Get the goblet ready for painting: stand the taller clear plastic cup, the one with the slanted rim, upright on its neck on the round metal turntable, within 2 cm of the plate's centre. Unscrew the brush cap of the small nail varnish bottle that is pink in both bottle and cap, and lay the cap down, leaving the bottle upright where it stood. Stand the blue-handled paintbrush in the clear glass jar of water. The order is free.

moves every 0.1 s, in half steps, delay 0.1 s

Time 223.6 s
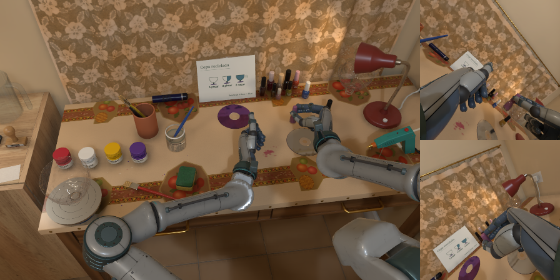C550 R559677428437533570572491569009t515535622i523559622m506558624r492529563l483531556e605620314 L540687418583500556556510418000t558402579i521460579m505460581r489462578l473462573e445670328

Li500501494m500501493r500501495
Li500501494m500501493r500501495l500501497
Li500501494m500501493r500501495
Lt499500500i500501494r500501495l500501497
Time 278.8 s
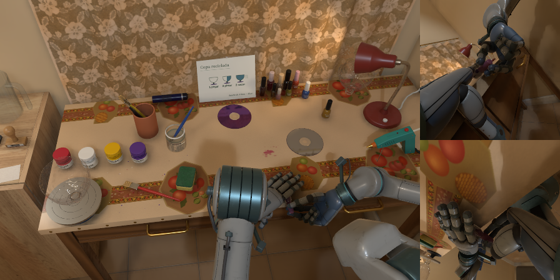C550 R554721376401500488501600491008t515535622i524559622m507558622r492529564l483531556e668673332 L550737386544582537437557448093t515537605i527357588m504350597r483359593l462379581e511632333

Li501505507
L500516500
L499520498498500505500i499503504
L497524499494500508500i498502503
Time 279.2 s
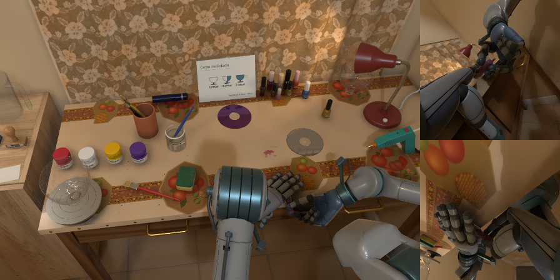C550 R554721376401500488501600491008t515535622i524559622m507558622r492529564l483531556e668673332 L550737386544582537437557447093t515537605i528357589m504350597r483359593l462379581e511632333

L497526497493502509500i497502502
Rt501519493 L499528496494502508500
R501500502 L499528498496500508500i498505507
Li500504507
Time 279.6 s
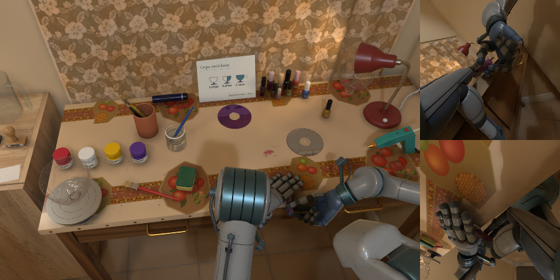C550 R554721376401500488501600491008t515535622i524559622m507558622r492529564l483531556e668673332 L550738386542584535435554446093t515537605i526354584m504350597r483359593l462379581e512631332

Li502505507
Li503505507
Li504505507
L500530500496502506500
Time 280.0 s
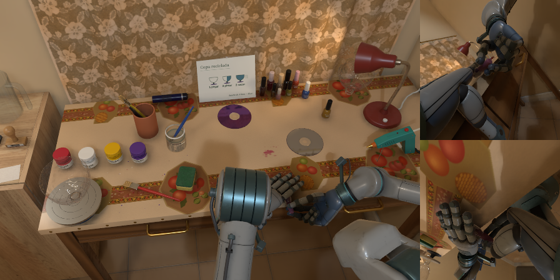C550 R554721376401500488501600491008t515535622i524559622m507558623r492529564l483531556e668673332 L550738386541584535435554446093t515537605i528355585m504350597r483359593l462379581e512631332

L499534498494502508500i501505507
R501500504 L499536498i498504507
L501538497494500508500i495504506
R499500504 Li494504506
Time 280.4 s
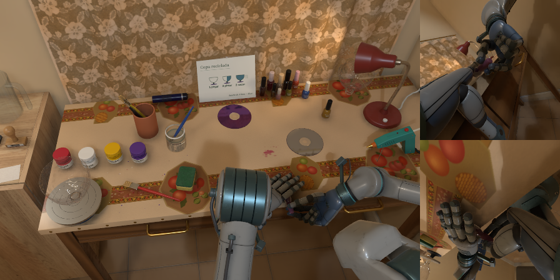C550 R554721376401500488501600491008t515536622i524559622m507558623r492529564l483531556e668673332 L549738386541585534435553446093t515537605i529352581m504350597r483359593l462379581e513631332

Li494504507
L500540500i497504507
Li500504507
Rt502522490i497485495m498489495r500500499l501500501 L500538500i504504507
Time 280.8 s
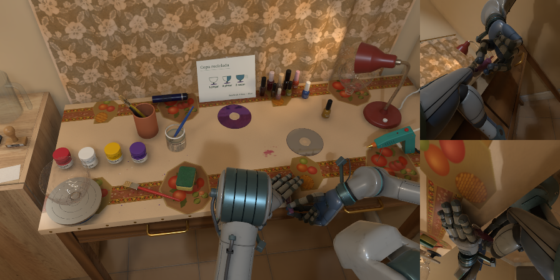C550 R554721376401500488501600491008t515536622i524559622m507558623r492529564l483531556e668673332 L549738385541585534435553445093t515537605i524350576m504350597r483359593l462379581e513631332

Rt503531484i496480493m498484492 Li505504507
Rt504532483 Li505504507
Li504504507
Rt503526488i494485495m501488495 Li503502505
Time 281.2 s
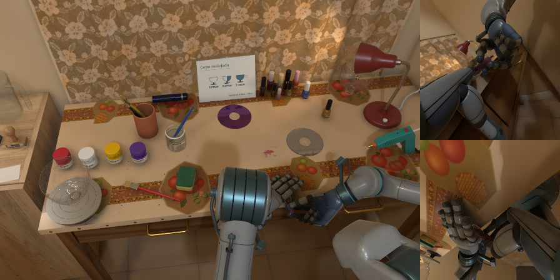C550 R554721376401500488501600491007t515536622i527558622m504558622r492529564l483531556e668673332 L549739386541585533435553445093t515537605i530349572m504350597r483359593l462379581e513632332

Rt502518493i495489497m502493497 Li500501503
Rt501513495i496492497m501495498 Li497501503
Rt501511496i498493498m500496498 L502530499i494502507
L504518501500502506500i494502507
